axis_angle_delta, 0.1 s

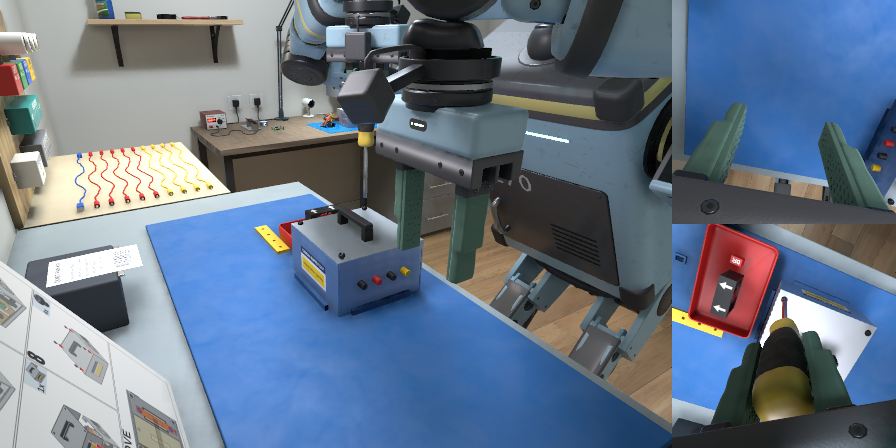R 403 -102 256, -2 -2 -100, -57 82 0, 29. L 545 219 199, 0 0 -100, -1 -100 0, 55. Base. Camera 773 461 365, -44 -80 -40, -87 49 -1

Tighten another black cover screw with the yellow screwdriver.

right position: 0.0 0.0 -0.7; rotation: 0.00 0.00 -1.00 12.5; gripper: 0.0
left position: 0.0 0.0 0.0
base: 0.0 0.0 0.0
